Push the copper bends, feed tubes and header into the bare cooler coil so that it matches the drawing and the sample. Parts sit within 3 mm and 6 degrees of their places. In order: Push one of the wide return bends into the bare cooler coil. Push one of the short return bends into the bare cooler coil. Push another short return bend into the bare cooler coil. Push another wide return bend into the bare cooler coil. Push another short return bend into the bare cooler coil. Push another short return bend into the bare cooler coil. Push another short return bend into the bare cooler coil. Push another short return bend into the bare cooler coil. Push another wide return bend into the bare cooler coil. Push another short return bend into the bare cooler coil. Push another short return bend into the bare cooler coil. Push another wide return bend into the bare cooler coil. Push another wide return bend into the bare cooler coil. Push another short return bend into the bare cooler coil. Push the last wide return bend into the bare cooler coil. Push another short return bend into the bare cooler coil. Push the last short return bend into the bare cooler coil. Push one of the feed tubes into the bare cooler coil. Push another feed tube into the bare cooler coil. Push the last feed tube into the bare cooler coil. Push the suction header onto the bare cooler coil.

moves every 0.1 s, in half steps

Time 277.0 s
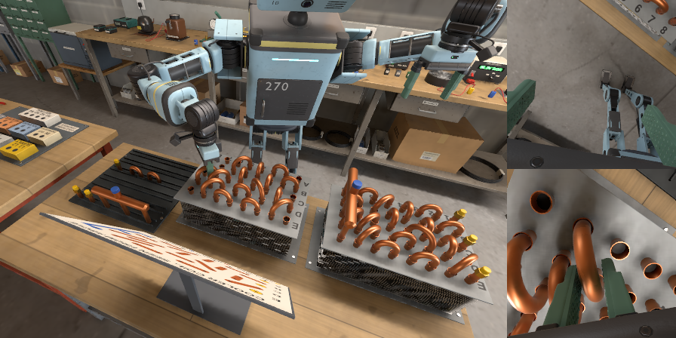C543 R465636390500600500457500590022e410583444 L623570409500600501400500497110e670544462

R500488500
R500470500
R500452500500500500514
R498442502
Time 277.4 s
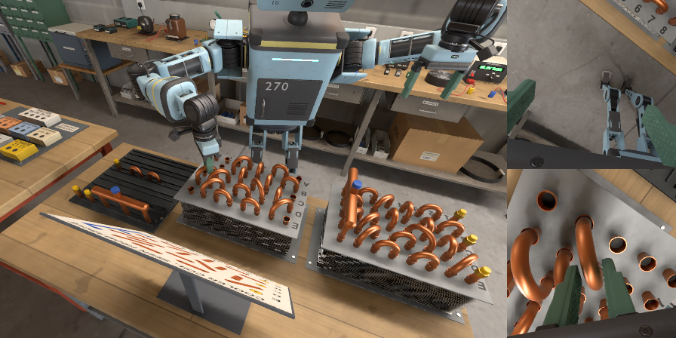C543 R465632390500600500457500590023e410580444 L623570409500600500400500497110e670544462

R477446510500504500500
R444458526500512500500
R417484537502520500500
R409516540500528500500
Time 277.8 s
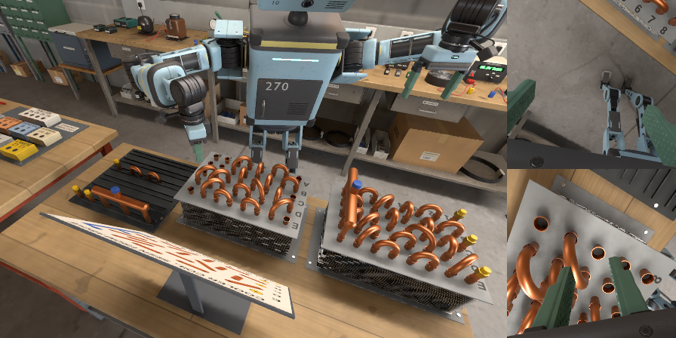C543 R454621395500600500465500594036e404577452 L623570409500600500400500497110e670544462

R411540540500534500500
R413550540502538500500
R415556536502538500500
R417560537500536500500
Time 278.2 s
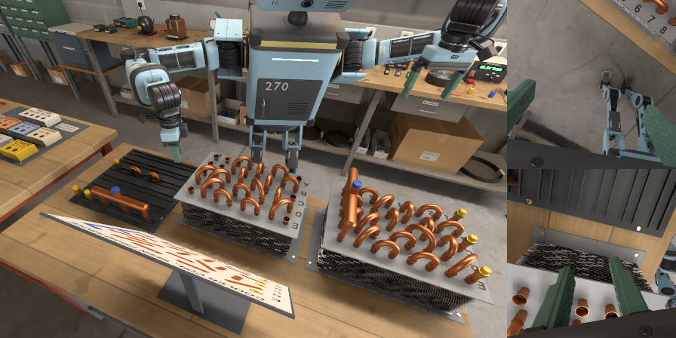C543 R438630403500600500488500599036e396576469 L623570409500600500400500497110e670544462

R419562537500536500500
R419562537500536500500
R419562535500536500500
R421562535500536500500
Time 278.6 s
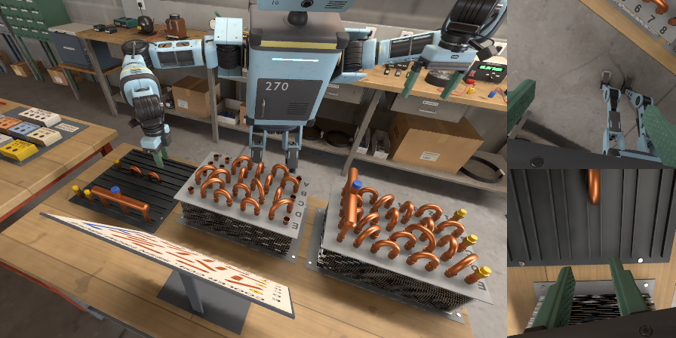C543 R418645412500600500518500598036e393574482 L623570409500600500400500497110e670544462

R426560533500530500500
R436556528500518500500
R454550521500508502500
R477542510
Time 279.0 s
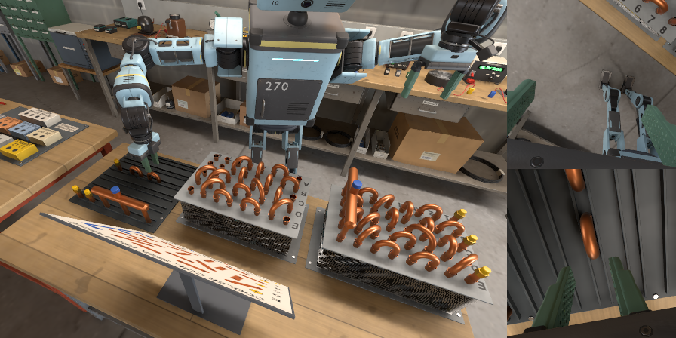C543 R404657418500600501533499594036e392573488 L623570409500600500400500497110e670544462

R492528503
R498512500
hold
hold
